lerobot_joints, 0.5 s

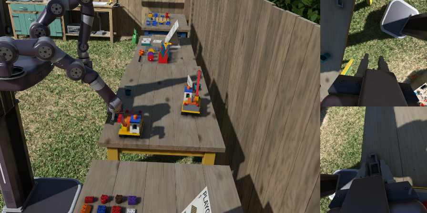R joints -20 90 30 25 68 49 -132, 473 127 829, -11 70 -70, 99 15 -1, 39. L joints 20 39 19 135 0 -13 -98, 270 268 982, -1 0 -100, -98 -22 1, 30. Torso joints 876. Base. Camera 731 -1386 1677, 1 89 -46, 100 1 4
{"right_j1.pos": -19.9, "right_j2.pos": 90.3, "right_j3.pos": 29.5, "right_j4.pos": 25.1, "right_j5.pos": 67.6, "right_j6.pos": 49.1, "right_j7.pos": -131.6, "right_grip.pos": 41, "left_j1.pos": 20.5, "left_j2.pos": 38.8, "left_j3.pos": 19.3, "left_j4.pos": 135.5, "left_j5.pos": 0.2, "left_j6.pos": -13.5, "left_j7.pos": -97.9, "left_grip.pos": 32, "t1.pos": 876.0, "forward.pos": 0.0, "left.pos": 0.0, "turn_left.pos": 0.0}

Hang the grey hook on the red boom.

{"right_j1.pos": -20.4, "right_j2.pos": 94.4, "right_j3.pos": 26.6, "right_j4.pos": 23.1, "right_j5.pos": 67.4, "right_j6.pos": 48.9, "right_j7.pos": -130.5, "right_grip.pos": 41, "left_j1.pos": 20.5, "left_j2.pos": 38.8, "left_j3.pos": 19.3, "left_j4.pos": 135.5, "left_j5.pos": 0.2, "left_j6.pos": -13.4, "left_j7.pos": -97.9, "left_grip.pos": 32, "t1.pos": 876.0, "forward.pos": 0.0, "left.pos": 0.0, "turn_left.pos": 0.0}
